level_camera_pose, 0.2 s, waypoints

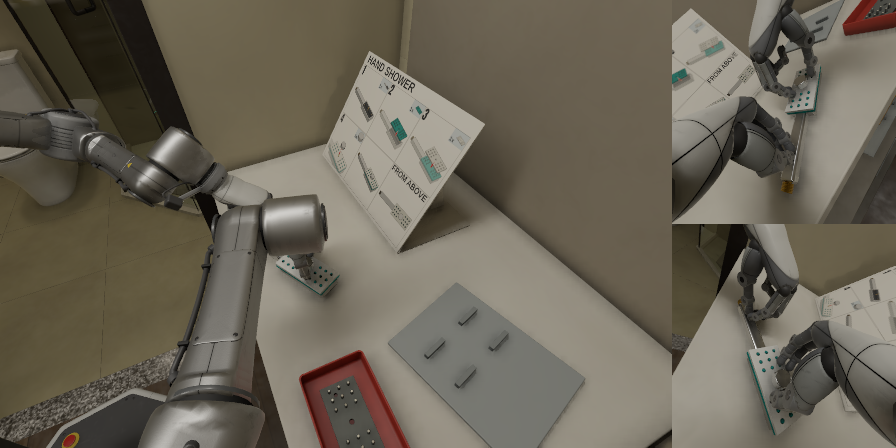R -86 519 416, 1 100 -2, -5 2 100, 39, tips 14 23 134, 26 79 135, 7 79 135, -11 44 70. L -192 533 504, 1 100 0, -100 1 4, 0, tips 18 -46 133, 25 -57 134, 7 -58 134, -11 -45 63. Base. Camera 565, -4 71 71, 100 5 0
R478630354501600498495502600039t500500500i500500500m500500500r500500500 L452633376501600500400501504000t500500500i500500500m500500500r500500500 B500500500

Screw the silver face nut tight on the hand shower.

R479629354500600499423500564039 L452635376500600500400500504000t500494499i500503500m500503499r500499499 B499501500
